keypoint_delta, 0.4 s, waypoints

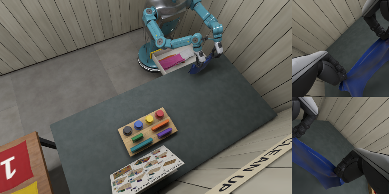R 481 1052 785, 1 100 -1, 50 -1 -87, 0, tips 11 41 121, 20 44 123, 4 54 123. L 629 1053 871, 1 100 -1, -50 1 87, 0, tips 17 -36 124, 21 -49 125, 6 -45 123. Base. Camera 2016, 5 91 42, 100 -6 0

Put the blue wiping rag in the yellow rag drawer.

R500499501500500501500500501t506517492i498484491m500497499 L500499500498501501498501501t501473488i498520490m499505497 B390491489
